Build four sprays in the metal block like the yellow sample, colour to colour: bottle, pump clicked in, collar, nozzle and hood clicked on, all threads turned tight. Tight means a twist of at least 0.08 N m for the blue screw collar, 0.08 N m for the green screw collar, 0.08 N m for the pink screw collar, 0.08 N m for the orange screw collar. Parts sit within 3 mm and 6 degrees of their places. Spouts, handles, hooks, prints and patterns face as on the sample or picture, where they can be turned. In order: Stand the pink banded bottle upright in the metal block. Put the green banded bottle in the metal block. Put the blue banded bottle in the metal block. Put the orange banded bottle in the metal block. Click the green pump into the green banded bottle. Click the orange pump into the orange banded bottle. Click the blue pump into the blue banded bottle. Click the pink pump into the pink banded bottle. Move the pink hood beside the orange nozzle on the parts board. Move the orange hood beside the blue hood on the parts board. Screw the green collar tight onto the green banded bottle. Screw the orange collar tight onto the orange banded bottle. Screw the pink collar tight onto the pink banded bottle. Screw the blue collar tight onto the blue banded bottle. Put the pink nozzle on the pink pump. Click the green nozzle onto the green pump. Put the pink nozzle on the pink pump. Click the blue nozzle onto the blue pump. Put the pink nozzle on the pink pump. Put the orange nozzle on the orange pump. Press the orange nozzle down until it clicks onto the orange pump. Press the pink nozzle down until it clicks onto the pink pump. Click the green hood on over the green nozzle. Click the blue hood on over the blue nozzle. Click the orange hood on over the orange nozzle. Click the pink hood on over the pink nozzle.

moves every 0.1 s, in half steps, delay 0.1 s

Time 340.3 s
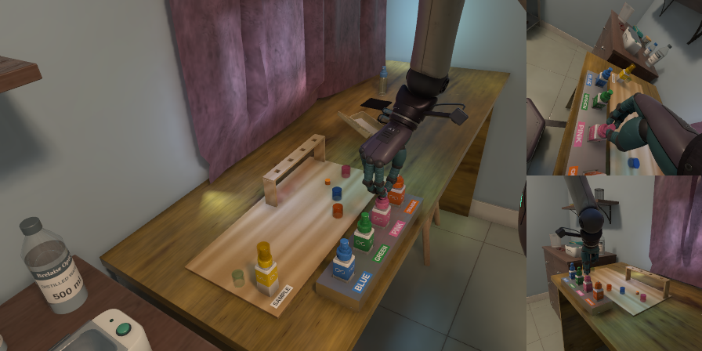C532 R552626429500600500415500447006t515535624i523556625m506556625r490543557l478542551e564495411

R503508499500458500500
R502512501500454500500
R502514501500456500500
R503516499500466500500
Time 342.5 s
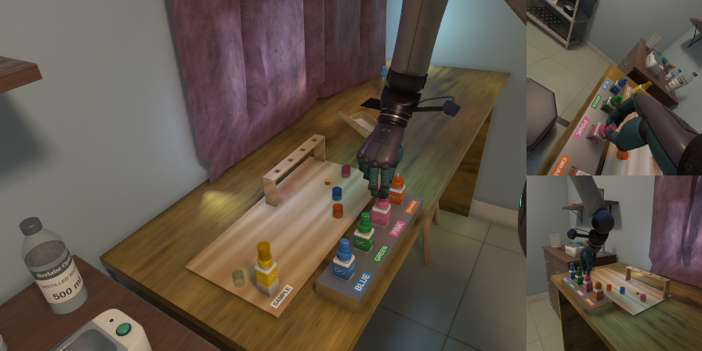C532 R552626429500600500439500421005t515535624i524554625m507557625r490543556l478542550e561498411

hold
hold
R502500501497500503500
R502502501494500504500
R503504503490500509500i499496498
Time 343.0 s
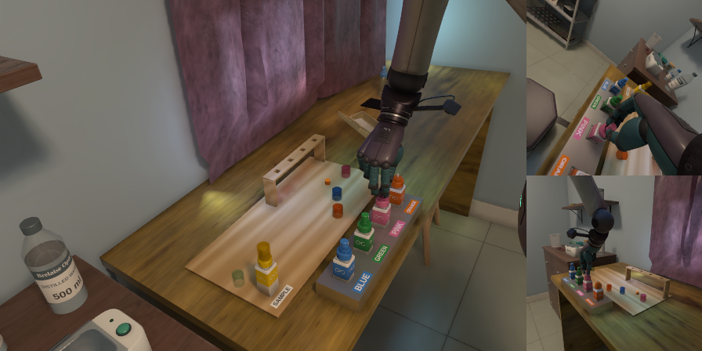C532 R552626429500600500439500421005t515535624i524554625m507557625r490543556l478542550e561498411

R505506504489500513500
R504504501489500511500
R504504501
hold
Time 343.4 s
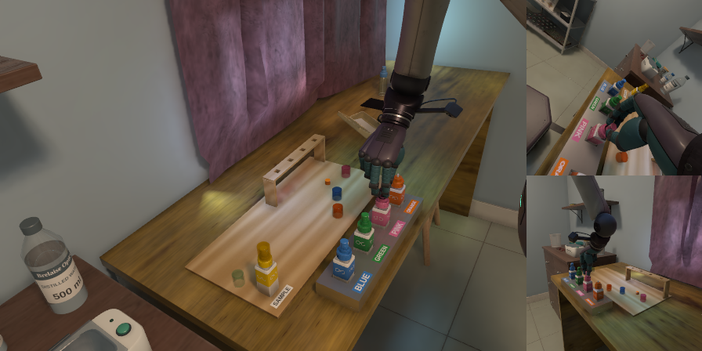C532 R552627429494600494439491421006t515535624i524555624m507557625r490543556l478542550e562501416

Rt499511497i499497500m499492497
Rt500504499i500499500m500497499
Rt500499500i500501500m500501500
Rt500497500i500503500m501503500
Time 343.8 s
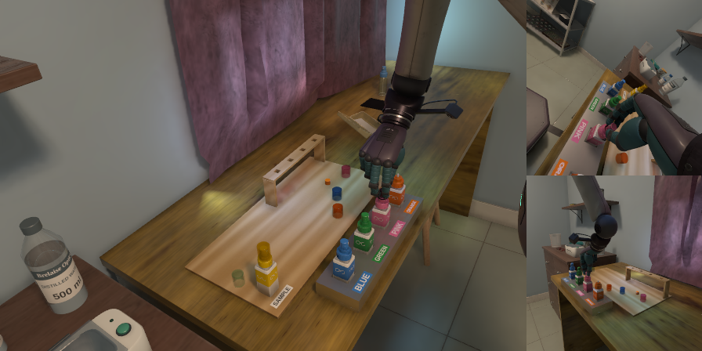C532 R552627429493599492439490421007t515535624i524555625m506558626r490543556l478542550e562501417

Rt500495500i500505500m500505500
Rt500494500i500508500m500507499r500498503l501499503
Rt500496500m500505499r500497504
Rt500499500m500502500r500498507l501498506
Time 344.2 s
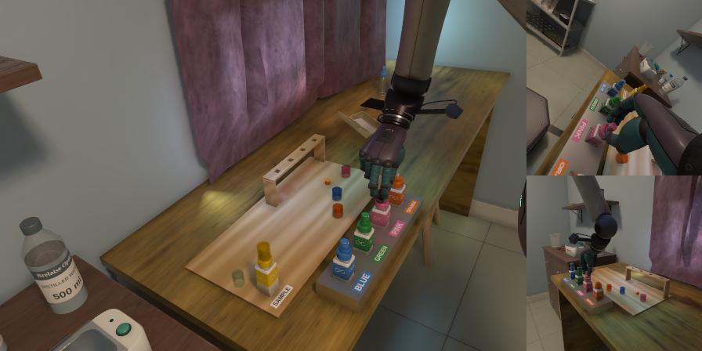C532 R552627429493599492439490421018t515529624i524561625m506564625r490542557l478541552e562501417

Rl500499503
Rr500499503
R501498498r500500502l500500502
Rr500500502
Rr500500502
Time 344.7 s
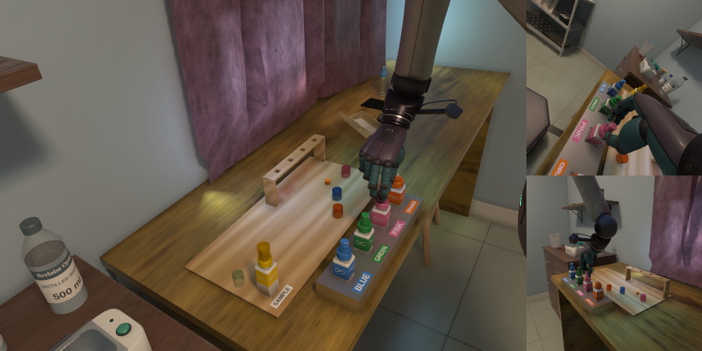C532 R552627429493599492439490421020t515529624i524564625m507565625r490540563l478540556e562501417

Rr500500502l501500502
hold
hold
R501486498l500500501
R499470502
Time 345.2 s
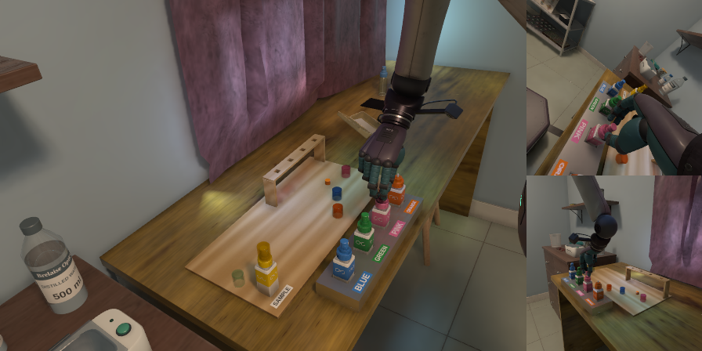C532 R552627429493599492439490421020t515529624i524564625m507565625r490540566l479539559e562501416

R492452520
R482446546503498499500
R463462589503496497500
R444486624506494496500t500499500i499501501m500501500
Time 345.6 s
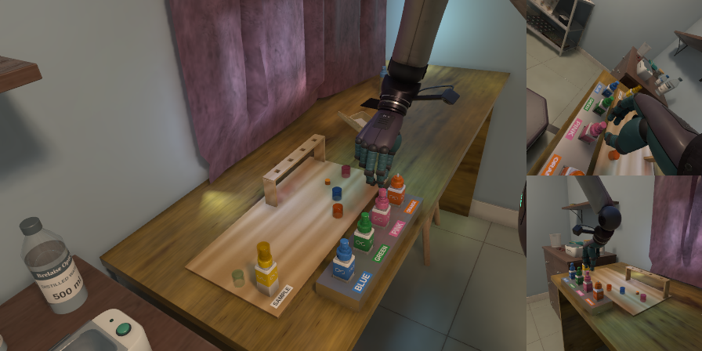C532 R550619434493600493440491421020t515529624i524564625m507565625r490540566l478539559e564498414

R435528648507492494500
R431562658507492494500
R433594654507492494500
R436612645506494496500
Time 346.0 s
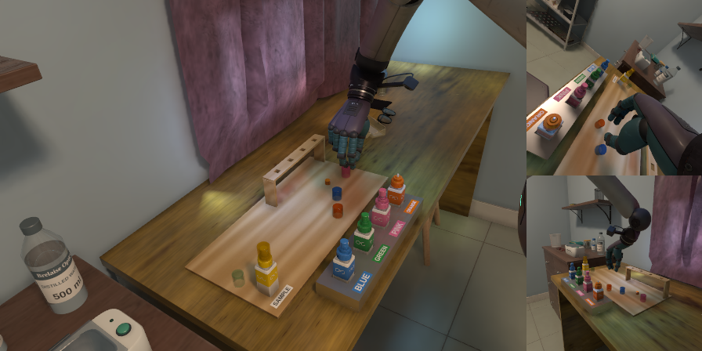C532 R539624459498600496443495418022t515528624i523565626m507565625r490540566l478539559e560509422

R446608621508494497500
R459590593
R473556558
R488528530
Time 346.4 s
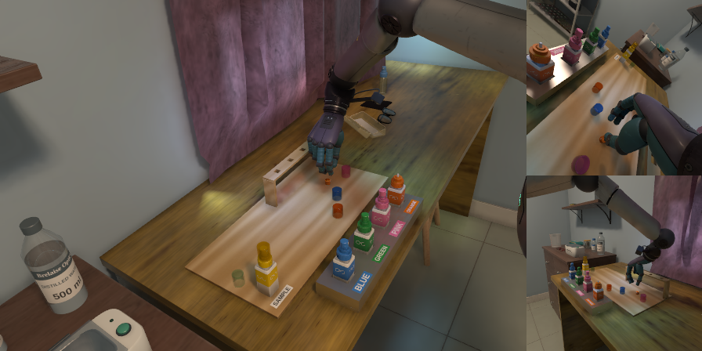C532 R530641479500600499446499416022t515528624i523565626m507565625r490540566l478539559e559536435

hold
R500502500502500501500
hold
hold
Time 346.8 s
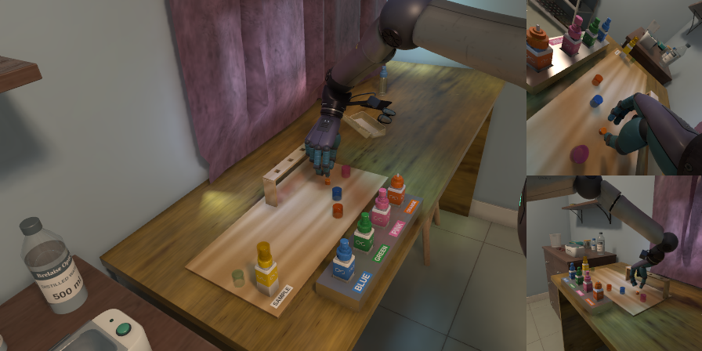C532 R529644482500600500446500416022t515528624i523565626m507565625r490540566l478539559e560543438

hold
R503500499
R503506499
R503518499500498500500
R503528499
R503536499
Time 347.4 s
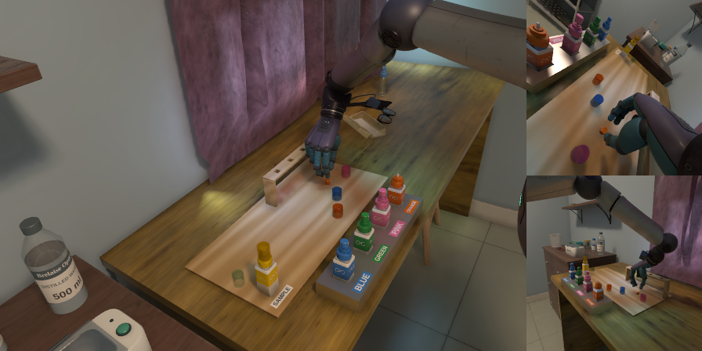C532 R529645482500600500446500416022t515528624i523565626m507565625r490540566l478539559e560543438

R503536499
R501528498
R501518498t500505500i500494500m500495500
hold
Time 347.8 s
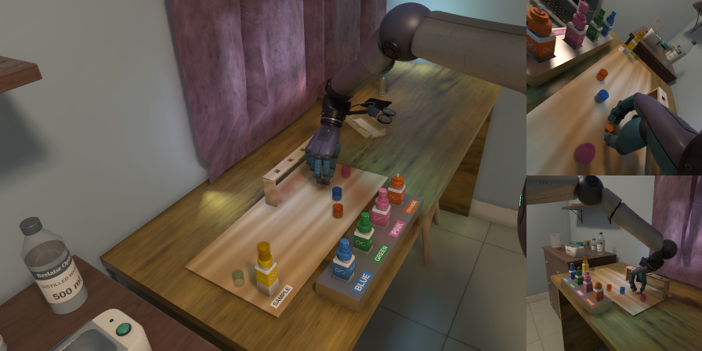C532 R529651482500600500447500415022t515528624i523565626m507565625r490540566l478539559e560549439

R503502499502502501500i500493499m500494499
Rt500504500i500493499m500494499
Rt500503500i500494500m500495500
R501498498t500499500i500497500m500496500
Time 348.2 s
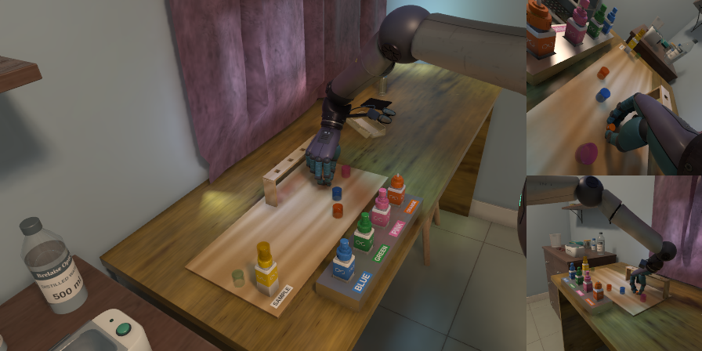C532 R529652482500600500446500416011t515533624i523558625m507559625r490540566l478539559e560549439

Rt500503499i500500499m500500499
Rt501508497i499498498m499498498r500500497l501500498
Rt501511497
Ri499497499r500500497l501500497
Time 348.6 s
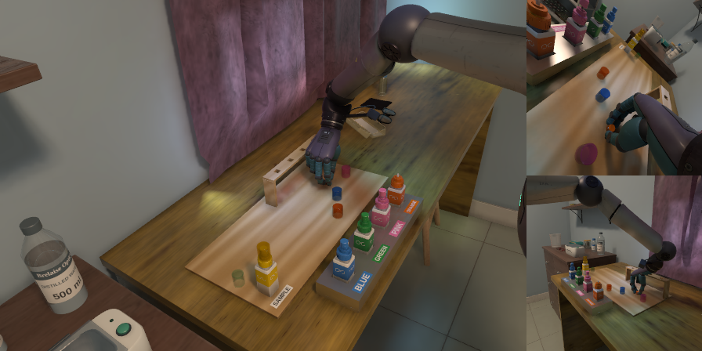C532 R529652482500600500446500416009t515533624i524556625m507558625r490540566l479539559e560549439

Rt500507498i499496499m500496499r500500497l501500497
R504494495r500500497
R511484487500504500500r500500497l500500498
R531462471500510500500m500496498r500500497l500500498
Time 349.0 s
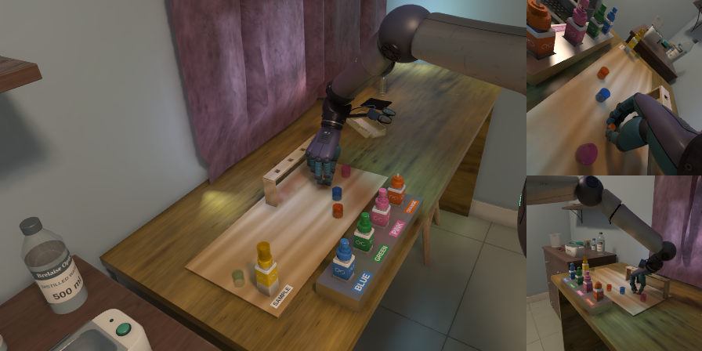C532 R530652482500600500446500416007t516535624i523556625m506558625r490540562l479539556e560549439

R555434449500518500500e496386473
R579408426500524500500r500501497l500501498e504350458
R598392405500530500500e517332446
R613390394498534499500e529336438
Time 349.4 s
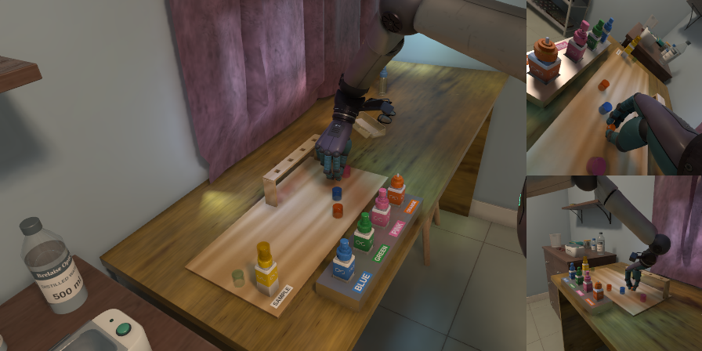C532 R537643475500600501439500421007t515535624i523556625m506558625r490540559l479540553e559532434

R618402386498536499500r500501499l500501498e540352436
R615422389498536499500e546378443
R597450407499530497500
R570474431499522497500r499501499
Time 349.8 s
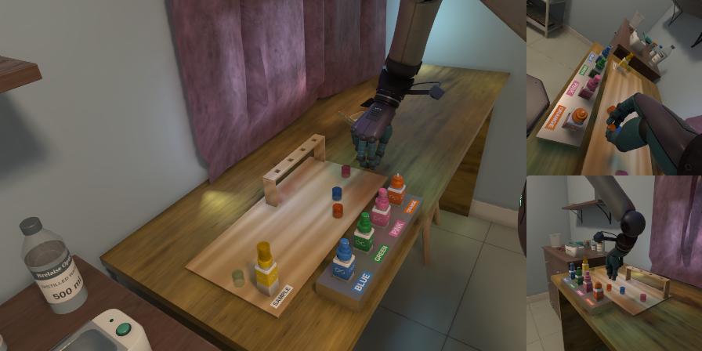C532 R556626456500600501424500435007t515535624i523556625m506558625r490541557l478541551e565505424

R541492462
R519498484
hold
hold
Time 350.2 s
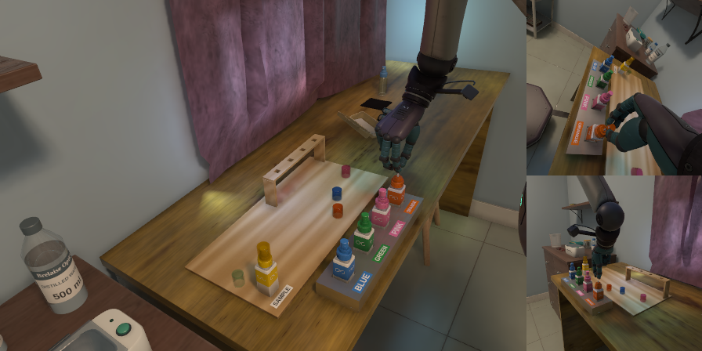C532 R565623448501600500418501443007t515535624i523556625m506558625r490542556l478541551e569499420

hold
R503498499
R503500497
R503504497500498500500
R505508498
R503510499
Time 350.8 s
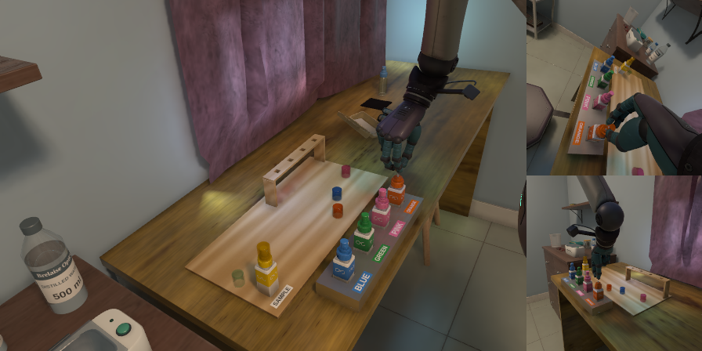C532 R565623447501600500418501443007t515535624i523556625m506558625r490542556l478541551e569499420

R503510499t499506499m500496498r500501499
hold
R503504499
hold
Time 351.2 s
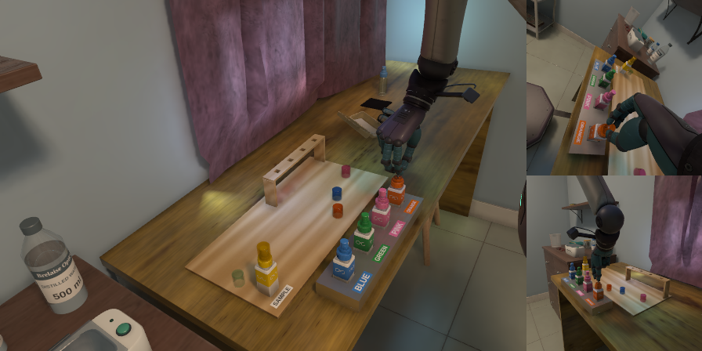C532 R566625447501600500419501442008t515534624i523556625m506558625r490543556l478541551e569500422

hold
hold
R501500498t501510497m500495498r500500501
R499502497t502517494i499493497m500492496l500500501
R499506497t502521491i499491496m499490495
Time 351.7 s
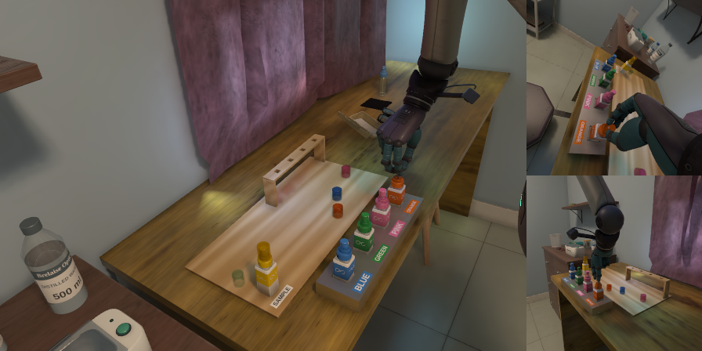C532 R566625447501600500419501442008t514534624i523556625m506558625r490543556l478541551e569500422

R501508498t502521492
R503512499t502521492i498491497m499489495r500501499
R503516499m500488495
R501518498l501500499
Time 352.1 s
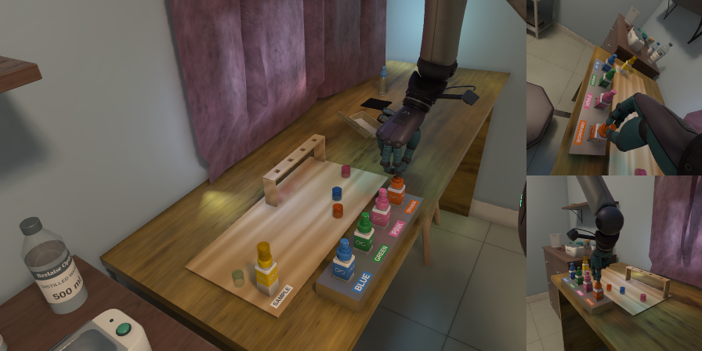C532 R566626447501600500418501442005t515536624i524554624m506557624r490543557l478541551e568501422

R501518498
R503516499
hold
R503510499
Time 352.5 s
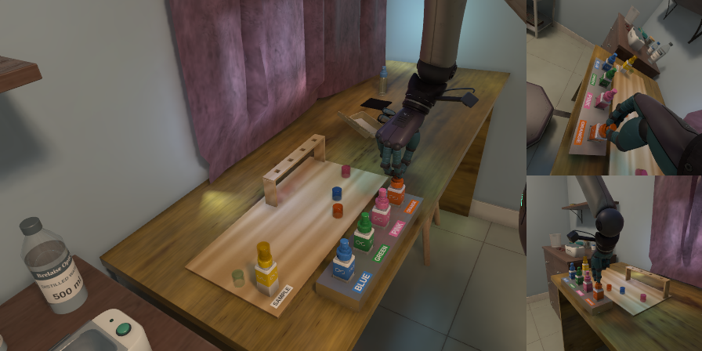C532 R565627447501600500418501442005t515536624i523554625m507557624r490543556l478541551e568502423

R503506499
R503500499
R503496499
R503496497
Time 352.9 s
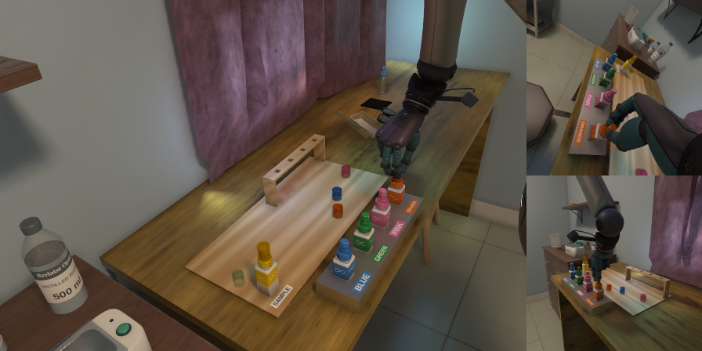C532 R565627447501600500418501442005t515536624i523554625m507557624r490543556l478541551e568501423

hold
hold
hold
hold
